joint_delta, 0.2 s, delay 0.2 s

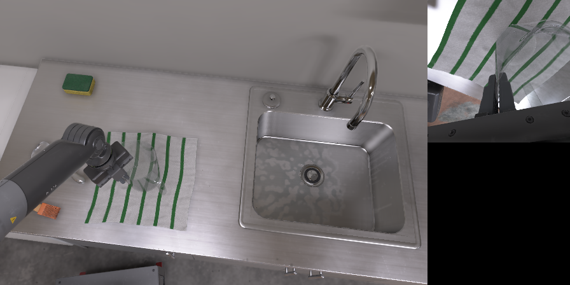R joints 24 7 -5 113 -10 60 -63, 433 -251 114, -7 -14 -99, 62 -78 6, 5. Camera 118 -463 995, 41 -6 -91, -12 -99 1

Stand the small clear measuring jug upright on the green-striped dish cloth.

R501502499507501487500495
